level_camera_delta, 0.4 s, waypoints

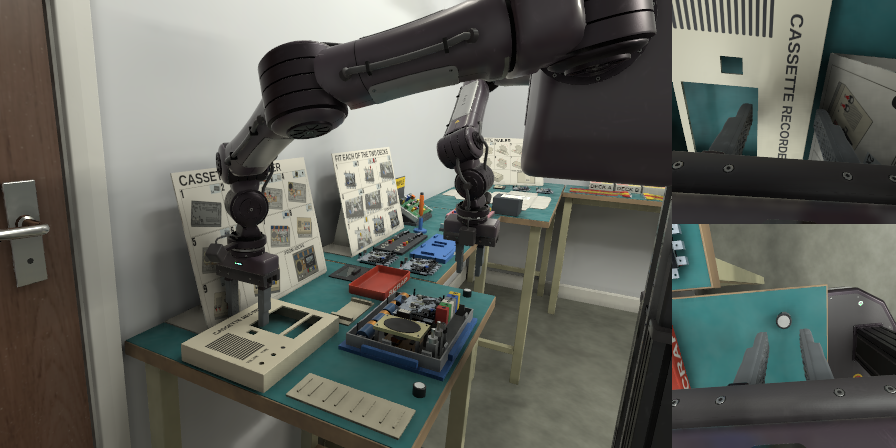R 313 332 963, 9 98 15, 87 0 -49, 30. L -153 368 772, 0 100 0, -87 0 49, 61. Base. Camera 1183, 1 24 97, 100 -3 0

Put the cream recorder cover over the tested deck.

R500500500 L501500500500500500459
